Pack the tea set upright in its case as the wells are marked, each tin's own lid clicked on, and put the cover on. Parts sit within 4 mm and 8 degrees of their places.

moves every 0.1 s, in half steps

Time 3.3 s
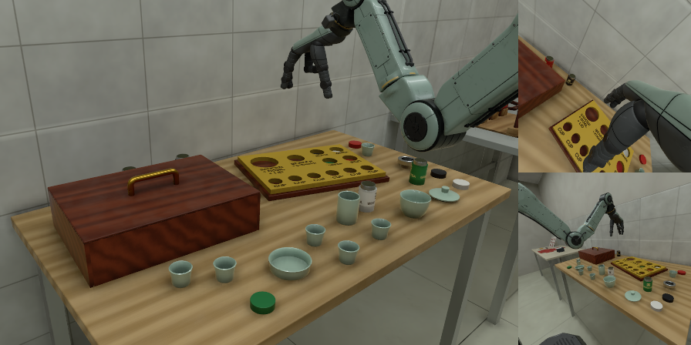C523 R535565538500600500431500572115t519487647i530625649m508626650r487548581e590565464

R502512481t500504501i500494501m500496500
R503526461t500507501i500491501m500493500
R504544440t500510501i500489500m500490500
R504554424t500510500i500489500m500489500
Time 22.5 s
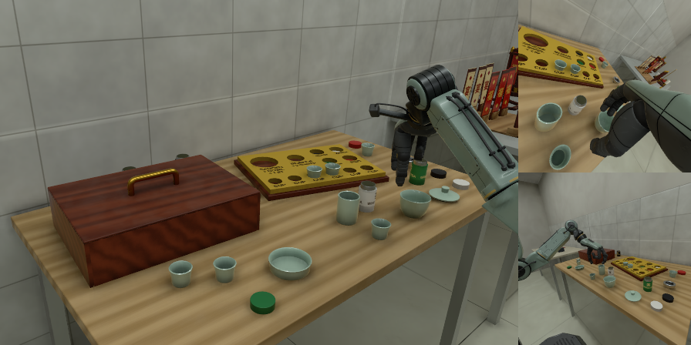C523 R588604493501600503528497596062t520516649i531596650m508596650r487548580e626589399

R463556450500530500500t500501500i500499500m500499500
R465560454499528502500
R471562462499524502500
R480560471499516502500
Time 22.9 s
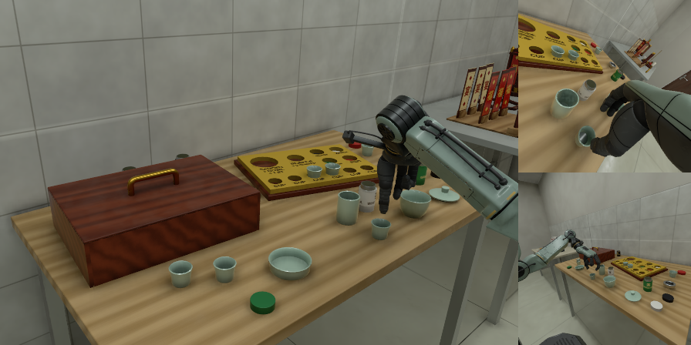C523 R580617483502600503548496588060t519516649i531595650m508595650r487548580e630589399

R490546484497508500500
R497528495
R500512500499500502500
R500502500
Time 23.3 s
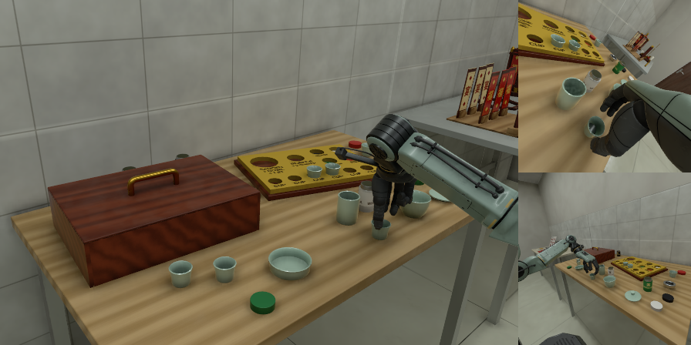C523 R579625481502600502551497586060t520516649i531595650m508595650r487548580e631588398

hold
hold
R498508503t500501500i500498500m500498500
R497518508t500505500i500495500m500495500
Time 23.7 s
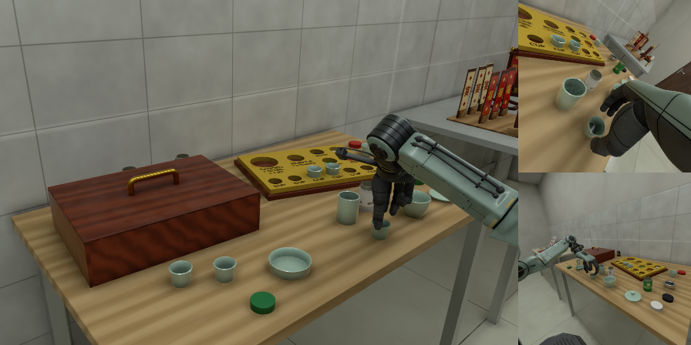C523 R579625481501600502551498586060t520516649i531595650m508595650r487548580e631588398

R498522506i500495500m500495500
R499520502t500505500i500494500m500495500
R500520500t500504500i500494500m500495500
R500518500t500504500i500494500m500495500
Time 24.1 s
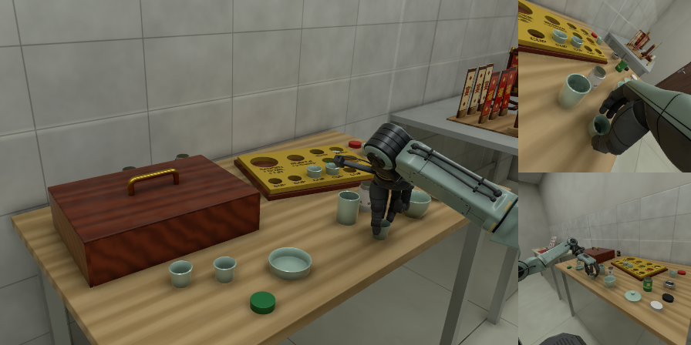C523 R578630482501600502551498586047t520522649i531588650m508589650r487548580e631588398

R500512500t500504500i500494500m500495500
Rt500504500i500494500m500495500
Rt500505500i500494500m500495500
Rt499500500i500499500m500495500
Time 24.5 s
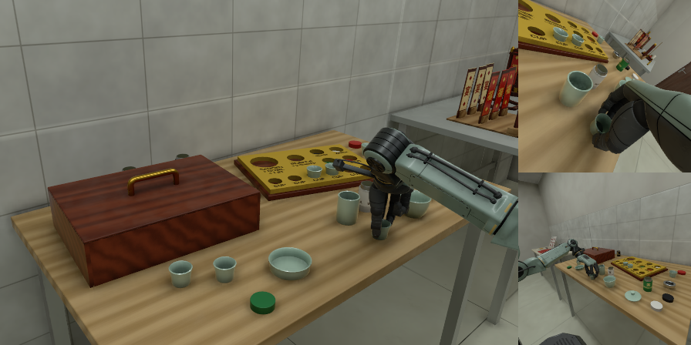C523 R578631482501600502551498586038t520525649i531582651m508583650r487548580e631588398

Rt500503499i500497499m500499499
Rt501509498i499495498m500498498r500500498
Rt501515497i499493498m500496498r500500496
R500496500m500495498
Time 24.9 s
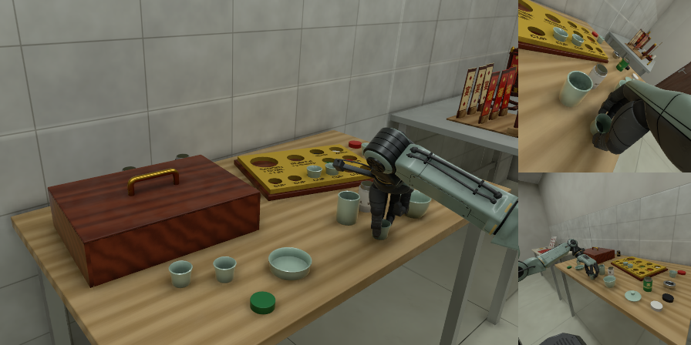C523 R578631482501600502551498586037t519526648i531581650m508582649r487548578e631588398

R500480500r500500496
R499458504r500500497
R499434520500498500500t502513498r500500497
R497418539500496500500r500501497
